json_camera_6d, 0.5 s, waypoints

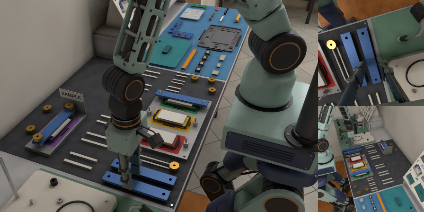R -70 176 816, 1 79 61, -37 57 -73, 37. Base. Camera 1477, 0 -79 -62
{"arm": {"position": [-0.070, 0.176, 0.816], "rotation": [0.931, 0.220, -0.292, -0.365, 0.574, -0.733], "gripper": 0.037}, "base": [0.000, 0.000, 0.000]}

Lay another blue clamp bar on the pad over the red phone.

{"arm": {"position": [-0.076, 0.189, 0.832], "rotation": [0.931, 0.220, -0.290, -0.364, 0.571, -0.736], "gripper": 0.037}, "base": [0.000, 0.000, 0.000]}
